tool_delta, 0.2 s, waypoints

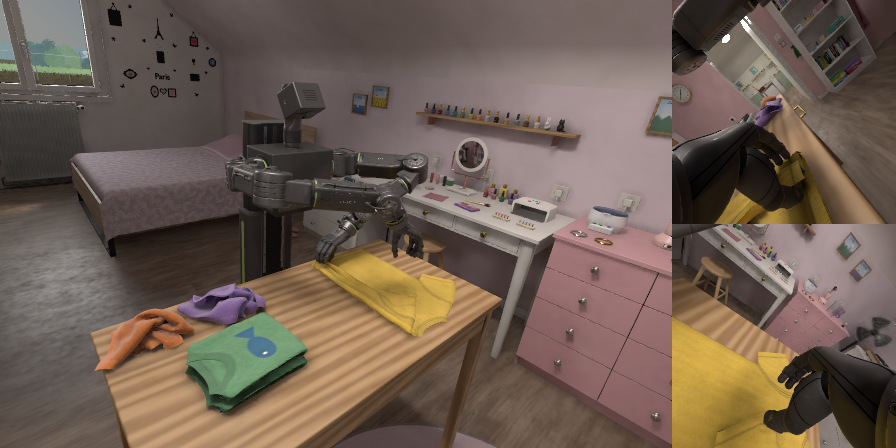R 234 454 937, 0 100 1, 89 0 45, 36, tips 13 15 105, 18 63 106, 4 64 105, -11 64 102, -23 66 92. L 5 562 1065, -22 96 -19, 71 29 64, 34, tips 13 -16 104, 17 -63 105, 3 -63 105, -10 -63 102, -23 -65 92. Base. Camera 1387, 3 37 93, 100 -8 0

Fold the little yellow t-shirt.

R500499500500499500501t500500500i500500500m500501501r500500500l500500500 L499514496489500500501t500500500i500500500m500500499r499500500l501500500 B500500500
